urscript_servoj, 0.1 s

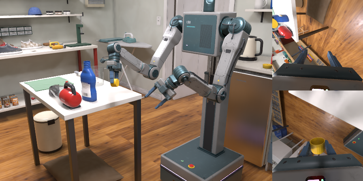R joints 37 1 89 22 -108 -110, 695 -177 959, 27 34 -90, -81 -42 -40, 48. L joints 23 0 99 31 -89 28, 664 133 917, 46 -52 -72, -16 75 -64, 70. Torso joints 766. Camera 1520 1070 1389, -59 -74 -31, -78 63 -1
servoj([0.6488, 0.0183, 1.5576, 0.3871, -1.8900, -1.9196]) # right
rq_move(143) # right
servoj([0.4018, -0.0005, 1.7266, 0.5416, -1.5579, 0.4888]) # left
rq_move(93) # left
set_torso([0.766])

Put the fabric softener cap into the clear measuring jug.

servoj([0.6087, 0.1618, 1.6907, 0.4755, -1.8959, -1.9195]) # right
rq_move(166) # right
servoj([0.4152, -0.0356, 1.7787, 0.3016, -1.7146, 0.4963]) # left
